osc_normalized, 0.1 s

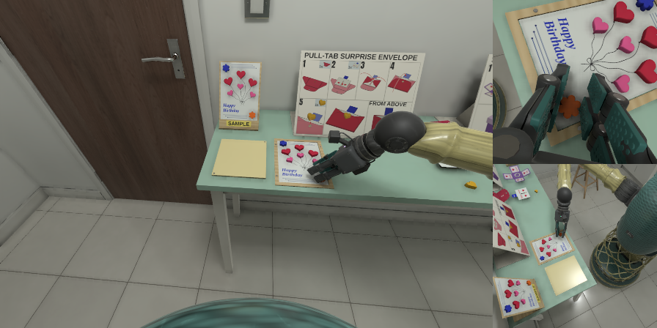R 563 -249 34, 38 40 -84, 73 -69 0, 25. Camera 133 -6 476, 73 -4 -68, -5 -100 0

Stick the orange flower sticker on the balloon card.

[-0.002, 0.005, -0.014, 0.000, 0.000, 0.000, 0.65]
